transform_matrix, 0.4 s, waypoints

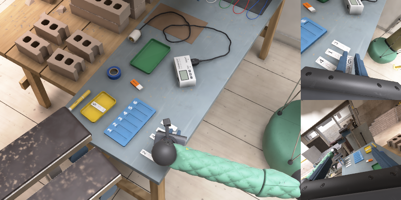R 671 -387 317, 86 51 -7, 47 -83 -30, 110. L 892 41 53, -44 -62 -65, -81 58 0, 20. Camera 1200 737 1424, -17 -53 -83, -94 34 -3
right matrix: 0.213 0.468 0.857 0.671 -0.227 -0.830 0.510 -0.387 0.950 -0.304 -0.071 0.317; gripper: 0.110
left matrix: -0.377 -0.813 -0.444 0.892 -0.529 0.582 -0.618 0.041 0.761 0.002 -0.649 0.053; gripper: 0.020

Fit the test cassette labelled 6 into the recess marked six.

right matrix: 0.213 0.469 0.857 0.671 -0.226 -0.830 0.510 -0.386 0.951 -0.303 -0.070 0.317
left matrix: -0.206 -0.949 -0.240 0.912 -0.615 0.316 -0.722 -0.010 0.761 -0.001 -0.649 0.072; gripper: 0.000
